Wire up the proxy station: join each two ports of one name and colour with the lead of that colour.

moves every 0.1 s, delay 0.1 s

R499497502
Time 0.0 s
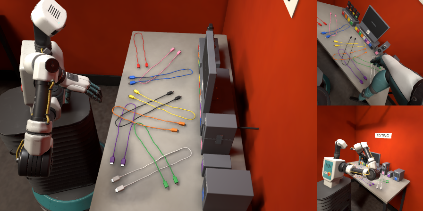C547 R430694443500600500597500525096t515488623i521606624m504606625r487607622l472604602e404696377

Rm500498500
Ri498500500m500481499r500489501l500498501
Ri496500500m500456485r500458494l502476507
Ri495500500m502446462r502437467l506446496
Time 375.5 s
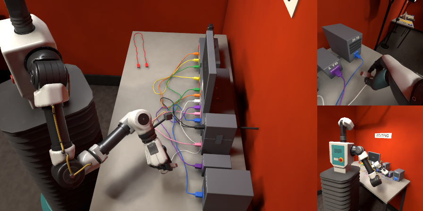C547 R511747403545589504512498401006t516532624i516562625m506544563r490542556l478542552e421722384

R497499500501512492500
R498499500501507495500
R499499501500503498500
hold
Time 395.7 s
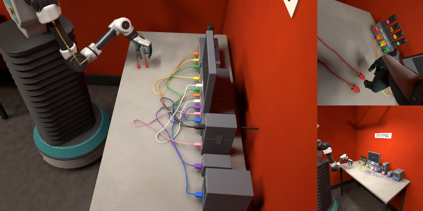C547 R482754584504597475598501519016t514525624i515569626m506543574r490540566l478539559e395735550

R501507500500502500500
R504515498499503499500
R505521497499503499500
R505521497500503499500
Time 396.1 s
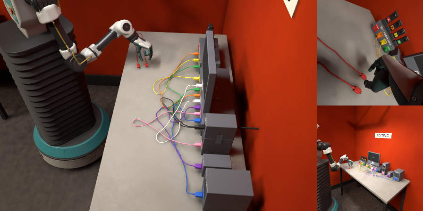C547 R484759584504597474599500516016t514525624i515569626m506543574r490540566l478539559e394735551

R503517498
R501511499
R499505499
R499501500
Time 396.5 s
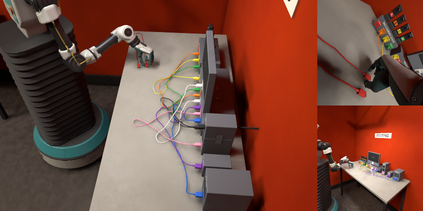C547 R485766583504597475599500514016t514525624i515569626m506543574r490540566l478539559e393735550

hold
hold
hold
R498499503t501505500i500494500
R497500504
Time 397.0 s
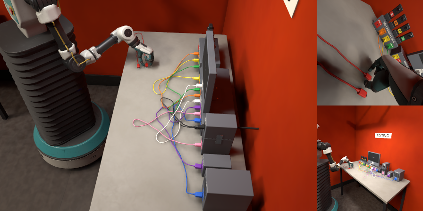C547 R485766583504597475599500514016t514525624i515569626m506543574r490540566l478539559e392735550

Rt500505500i500494500
R499499502t500504500i500493500
Rt500504500i501493500
Rt500504500i501493499
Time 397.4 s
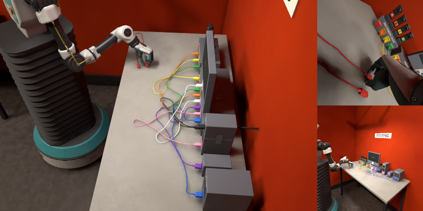C547 R484766584504597475599500514006t515531624i515561626m506543574r490540566l478539559e392736551

Rt500502500i501494499
R499498501t500506498i501491497m500500499r500500499
R499491502t501512496i502486495m500500497r500500497l501500497
R500484504499499500500t502515495i503485494
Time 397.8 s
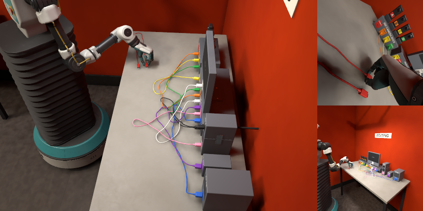C547 R484766584504597475599500514003t515532625i516558626m506543574r490540565l478539559e392736552

R503482512499494500500t501510497i501491497m501500497r500500497
R505486520500487500500t501508498i501493498m501500497r500500497l501500498
R506492526500480500500m500500497l500500498
R507496527500475500500m500500497r500500497l500500498
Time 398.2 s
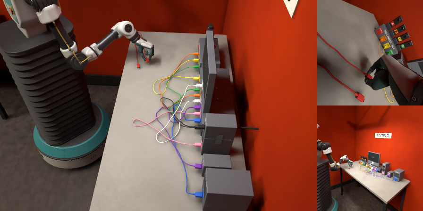C547 R486760590507597475597500526003t515532624i516558626m507544570r490540561l479539556e394735555

R509500527500472500500m500500497l500500498
R511501526500470500500t501509497i501491497m500500497r500501497l500501498
R513502522500469500500t502511497i502490497m500500497l500501498
R516502518501470500500t502512496i502488495m500500497
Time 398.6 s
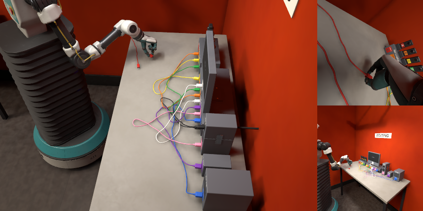C547 R491761600516596478579501561003t515533624i516558626m507544566r490540558l479540553e398734556

R520503514501470500500t502514496i503486495m500501498r500501499l500501498
R522503511501470500500t502516495i503485494m500501498
R524503507500469500500t502517494i503483493r499501499l500501499
R526503503500470500500r499501499
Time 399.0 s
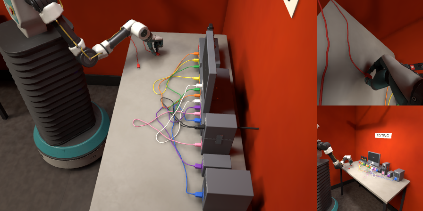C547 R499763606523597487547501588003t515533624i517558626m507545563r490542557l478541551e408730554

R526502501501473500500
R525502500501477500500r500501499
R523501499501481500500
R521501499500485499500
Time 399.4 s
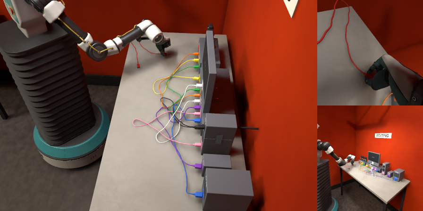C547 R511765607526597496512500599003t515533624i518557626m507545563r490543556l478542551e422721555

R517500500500491499500
R513500500t502511497i500488496
R507499500500499500500t502507498i499493498
hold
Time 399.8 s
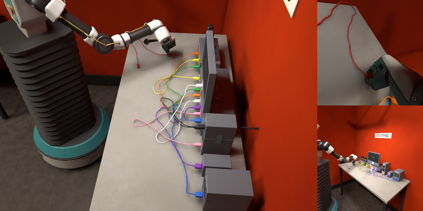C547 R518766607526597499501500600003t516533624i516558626m507545563r490543556l478542551e431714560

hold
Rm500500501
hold
hold
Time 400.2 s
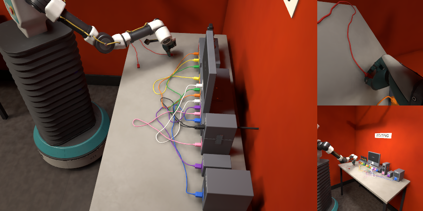C547 R518766607526597500501500600003t517533624i516559626m507545563r490543556l478542551e432714561

hold
R498498499
hold
Rt500507498i502491497r500500501
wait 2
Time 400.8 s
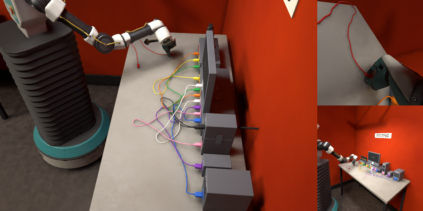C547 R518766607526597500501500600003t517533624i516559626m507545563r490543556l478542551e431714561

hold
Rt500504499i500496499
Rt500501500i499500500
Rt500498500i500502500
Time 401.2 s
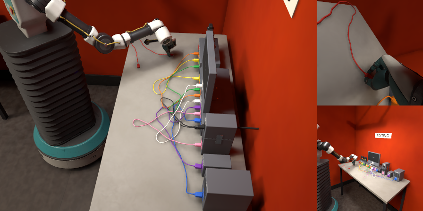C547 R518766607526597500501500600004t516533624i516558626m507545564r490543557l478542551e431714561

Rt500496500i500504500
Rt500491500i500510499m500500502r500500502l500499501
Rt499492500m500498504r500498503l501497503
Rt499497500i499506500m500499503r500499503l501498505
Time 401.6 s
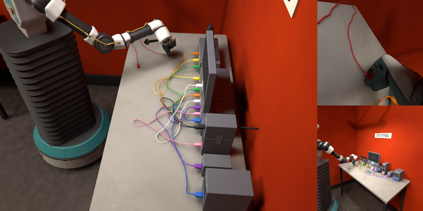C547 R518766607526597500501500600011t516528624i516564626m507545564r490543557l478541551e431714561

Ri499501500m500499507r500497504l500499503
R498497500r500498504l500500502
R498495500m500500503l500500502
R498490500m499500502r500500502
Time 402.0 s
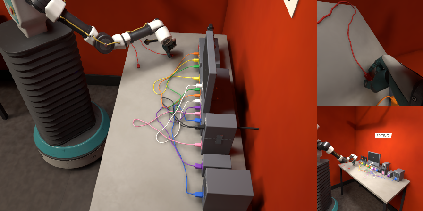C547 R518766607526597500501500600016t515525624i515569625m507543571r490539562l478539556e431714561

R498483500500501500500m499500502r500500502l501500502
R499481501500506501500
R499486501500513503500m500501501r500501501l501500502
R499492501501519506500r500501501
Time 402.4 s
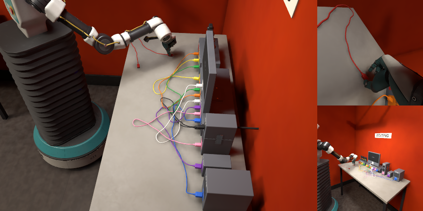C547 R518761607526597499504500600016t515525624i515569625m506543573r490539565l479539558e431714559

R499493501502524507500
R499493500502527507500
R499493500503529507500
R498494500504530508500
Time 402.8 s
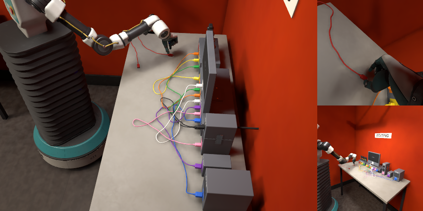C547 R518758607516599494535500594016t515525624i515569625m506544574r490540566l479539559e429716560

R498494500505530507500
R498494500505530506500
R498494500506530506500
R498495499507530505500
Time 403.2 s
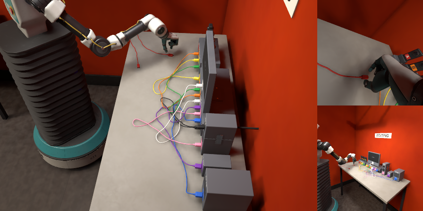C547 R517756607503600497570500572016t515525624i515569625m506544574r490540566l479539559e426719561

R498495499507530504500
R497496499507530504500
R496496499508530503500
R496496499508530502500
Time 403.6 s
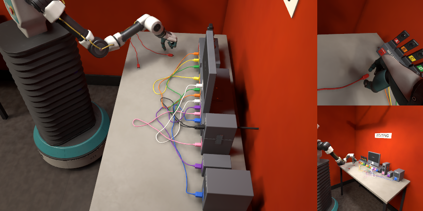C547 R516755606497600507593500536016t515525624i515569625m506544574r490540566l479539559e422722563

R495496499508530501500
R495496499509529500500
R494497499509529499500
R495497499508530499500
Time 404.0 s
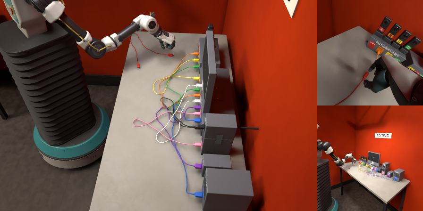C547 R515754606501598520600500495016t515525624i515569625m506544574r490540566l479539559e418725565

R494497500508530498500
R494498500508530497500
R493498500507530496500
R493498500507530495500
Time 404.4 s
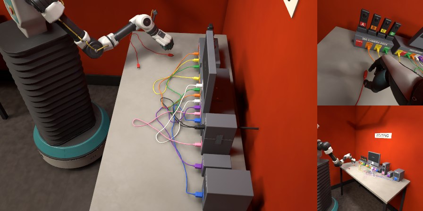C547 R514754606514595528589500455016t515525624i515569625m506544574r490540566l479539559e413727570

R493498501506529494500
R492498501506529493500
R492498501505530493500
R492498501505529493500
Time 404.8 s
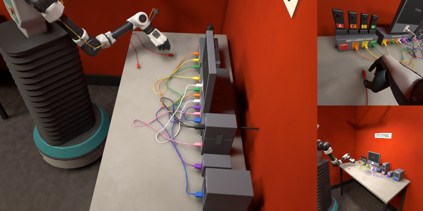C547 R512754606533591527563500423016t515525624i515569625m506544574r490540566l479539559e409728578

R493499502504527493500
R494500502503524493500
R495500501502520494500
R496502500501515496500
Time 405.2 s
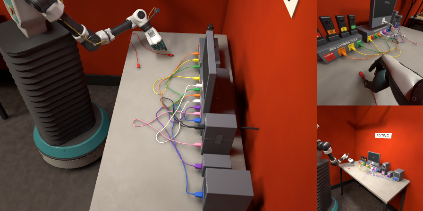C547 R510754607550585516530500405016t515525624i515569625m506544574r490540566l479539559e408726586

R499503500500509498500
R501503501500504499500
hold
R499499500
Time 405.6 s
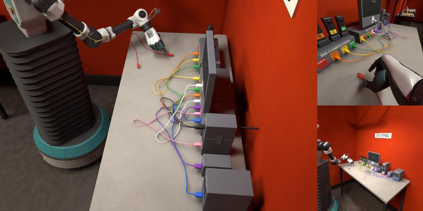C547 R510755606555583508515500401016t515525624i515569625m506544574r490540566l479539559e410724589

hold
hold
R491497493500501500500
R483496485500502500500
R474495476500505500500
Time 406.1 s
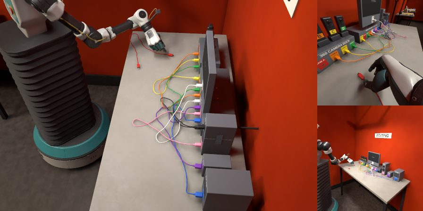C547 R509755606555583508515500401016t515525624i515569625m506544574r490540566l479539559e409725589

R468495470500507500500
R463496466500509500500
R460498463500510499500
R462500465500510499500
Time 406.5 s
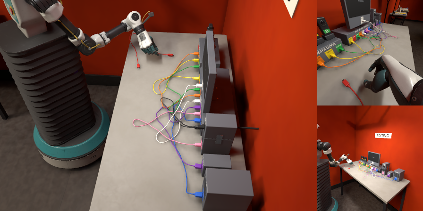C547 R497754594555583504506500400016t515525624i515569625m506544574r490540566l479539559e400732580

R464502467499509500500
R470502472499507500500
R475502477499505500500
R485501486500503500500
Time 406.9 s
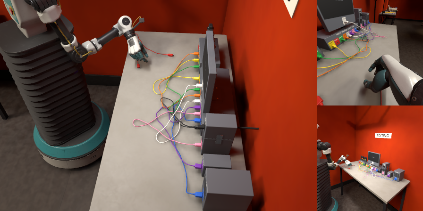C547 R483755580556583497494500400016t515525624i515569625m506544574r490540566l479539559e390736570

hold
hold
hold
hold
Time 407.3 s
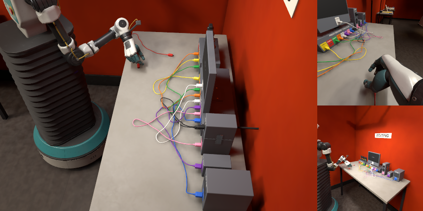C547 R479756577556583495491500400016t515525624i515569625m506544574r490540566l479539559e387737567

hold
hold
R499499501
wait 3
B502501499
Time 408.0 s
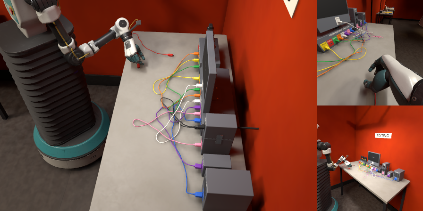C547 R479756577556583495491500400016t515525624i515569625m506544574r490540566l479539559e387737567

B508503497
B516507494
R501499503 B524510491
B532513488
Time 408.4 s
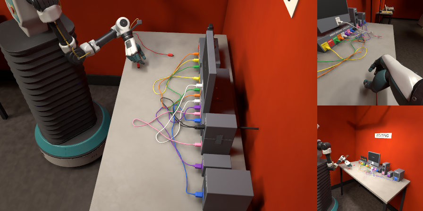C547 R481755579556583495490501400016t515525624i515569625m506544574r490540566l479539559e389737570

B538515486
B543518484
B547519482
B549519481
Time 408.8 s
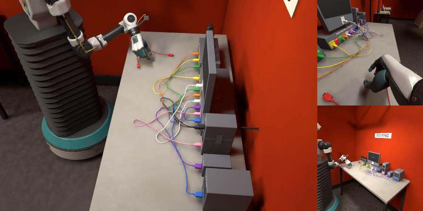C547 R490756589556583492486500401016t515525624i515569625m506544574r490540566l479539559e396737583

B549519481
B549520481
B546519482
B542517484
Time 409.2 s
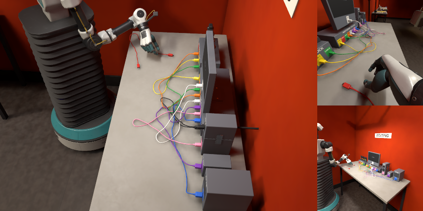C547 R501756601555583489480500402016t515525624i515569625m506544574r490540566l479539559e407737600

B537515486
B531513488
B523509491
B515506495
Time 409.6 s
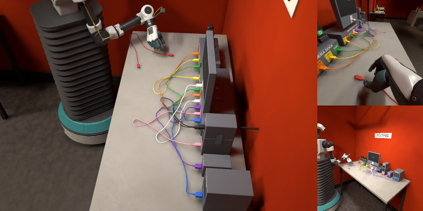C547 R509756609554583487476500403016t515525624i515569625m506544574r490540566l479539559e416737612

B507503498
hold
hold
hold
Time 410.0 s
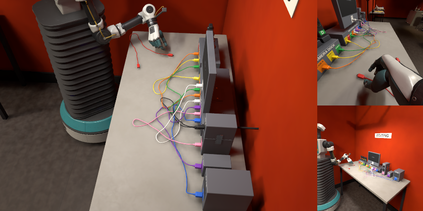C547 R511756610554583486475500403016t515525624i515569625m506544574r490540566l479539559e418737615

hold
R501507498
R502515494t500504499i501495499r500500499
R502519492t499500500i500499500r499500500
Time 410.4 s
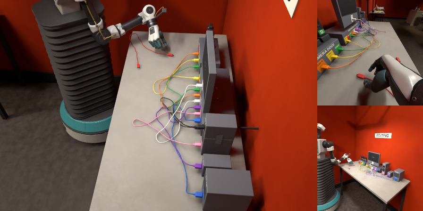C547 R511758609554583486475500403016t515525624i515569625m506544574r490540566l479539559e418737615

R502518494t500504499i500496499r500500499
R502515497t500499501i500502501r500500501
R502511499
R505505499
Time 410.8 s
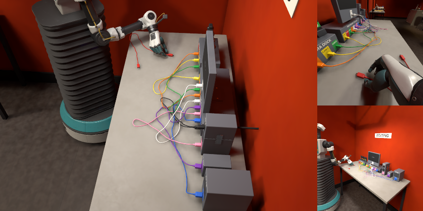C547 R512765607554583486475500403014t515527624i516568625m506544574r490540566l479539559e418737612

R508500498t500499500
R510499498
R509499498
R506499499
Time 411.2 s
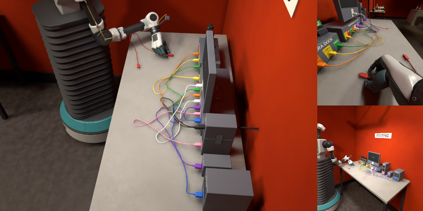C547 R516766606554583486475500403016t515525624i516569626m506544574r490540566l479539559e421737612

hold
hold
hold
R501499502t500505500i500493499
R503500503
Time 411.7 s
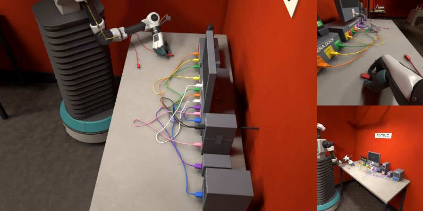C547 R517766606554583486475500403015t515526624i516569626m506544574r490540566l479539559e422736612

R503500503t500505500i500494500
Rt499504500i500496500
Rt499503500i500496500
Rt499504500i500495500
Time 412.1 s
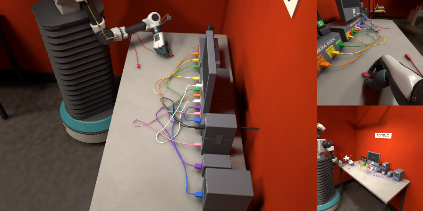C547 R518766606555583486475500403006t516531624i516561626m506544574r490540566l479539559e423736612

Rt499505500i500499500
R500499500t500506498i501494498r500500499
R500493500t500512496i502488496m500500497r500500497l500500498
R502485501t501517494i503483493
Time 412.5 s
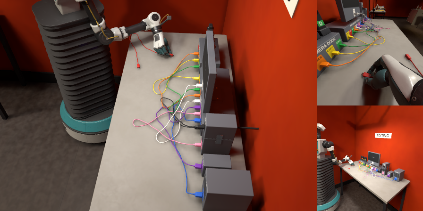C547 R518766606554583487475500403003t516533625i516559626m506544574r490540566l479539559e423736613

R512480506499498500500t501511497i502489496m500500497r500500497l501500497
R524481512499495500500t501506498i501493498m500500497r500500497
R535488517500492500500i501494498m500500497r500500497l501501498
R541495518500490500500m500500497r500500497l500500498
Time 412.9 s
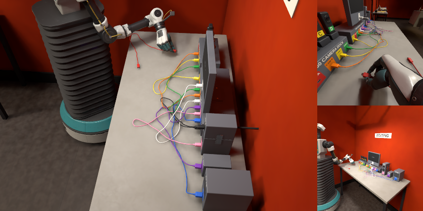C547 R525760609555583488480500402003t515533624i516559625m506544570r490540562l479539556e428735615

R540499516500489500500t501508498i501492498m500500497r500500497l500500498
R537500512500490500500t501510497i501491497m500500497l500500498
R530500508500493500500t501511497i501489496m500500497r500501497l500501498
R524500504500496500500t501513496i502487495m500500497l500501498
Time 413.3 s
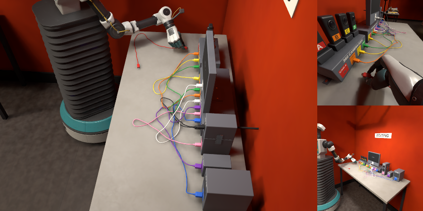C547 R541760615555583496493499400003t516533624i516558625m506544566r490540559l479540553e439730619

R517500502t501515495i502486495
R511500501t501510497i501492497m500501498r500501499l500501499
R505499500t501507498i501494498
Rr499502499
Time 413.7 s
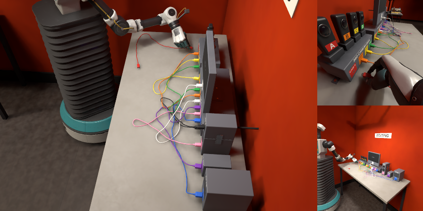C547 R548761616555583497496499400003t515533624i516559625m506545563r490541557l478541551e445726621

hold
Rm500500501
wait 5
R502496502500501499500t501508498i501492498
R506495503500502499500m500500499
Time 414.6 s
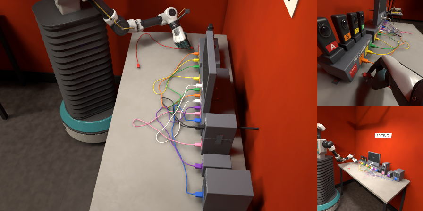C547 R548761616555583497496500400004t516533624i516559625m506545564r490542556l478541551e445726621

R511495503500503500500i501492497
R513497501
R511497500500501500500
R506498500
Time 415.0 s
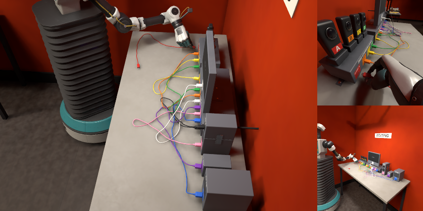C547 R552760617555583495493499400004t516533624i516559625m506545563r490542556l478541551e450723624

R503497500
R502498500
R502498500
R502498500
